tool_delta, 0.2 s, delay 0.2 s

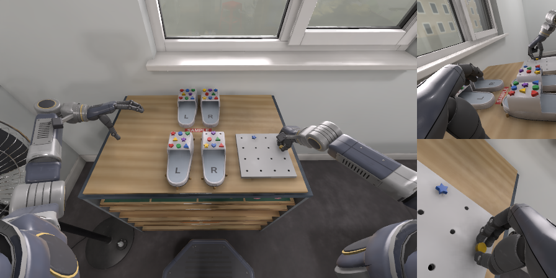R 316 579 417, 0 100 1, 0 -1 100, 12, tips 15 30 125, 24 57 126, 6 58 125, -9 40 66, -22 39 59. L -298 466 434, 65 76 -8, -67 53 -52, 96, tips 15 23 117, 21 -116 118, 4 -117 119, -12 -117 115, -28 -114 95. Base. Head 0 52. Camera 623, 0 79 61, 100 0 0

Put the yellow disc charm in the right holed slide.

R500500495500500500488t500506498i499499499m500499499r499500497l501500498 L500500500500500500499t500500500i500499499m500500500r500500500l500500500
